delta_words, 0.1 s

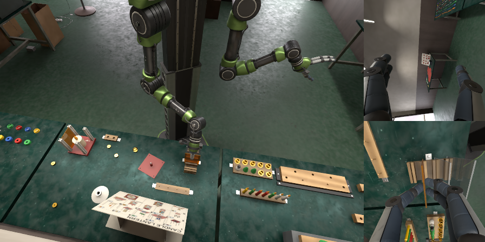R 92 1026 486, 0 100 0, 17 0 99, 1, tips 0 -9 146, 12 9 147, -12 8 147. L 803 665 848, 98 14 -13, -14 99 2, 126, tips 0 75 145, 12 -74 147, -12 -74 147. Base. Camera 1176, 2 81 58, 100 -3 0

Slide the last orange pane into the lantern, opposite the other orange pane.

R up 22 close 1t500517491i500490494m500487494 L right 0i500500500 B500500500
